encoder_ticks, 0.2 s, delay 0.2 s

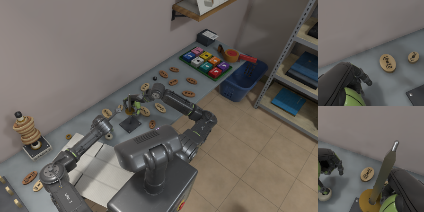R joints 6 65 10 118 75 -71 37, 439 -334 116, 4 43 -90, 100 -9 0, 27, tips 16 19 107, 16 78 108, 6 45 63, -10 43 56, -22 42 50. L joints 83 -6 -94 78 47 -63 97, 498 -218 58, -3 -37 -93, -100 9 0, 36, tips 15 -11 124, 15 -82 126, 7 -43 74, -10 -40 66, -21 -39 60. Torso joints 316. Base. Camera -159 279 1123, 37 -56 -74, -79 -61 6
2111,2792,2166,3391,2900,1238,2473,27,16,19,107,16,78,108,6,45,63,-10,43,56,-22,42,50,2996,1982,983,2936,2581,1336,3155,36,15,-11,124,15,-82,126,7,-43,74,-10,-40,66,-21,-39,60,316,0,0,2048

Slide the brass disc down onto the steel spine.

2008,2715,2148,3366,2815,1324,2409,12,17,29,105,18,64,104,6,45,63,-10,43,55,-22,42,50,2997,1981,983,2936,2580,1335,3156,36,15,-11,125,15,-82,126,7,-43,74,-10,-41,66,-21,-39,60,316,0,0,2048
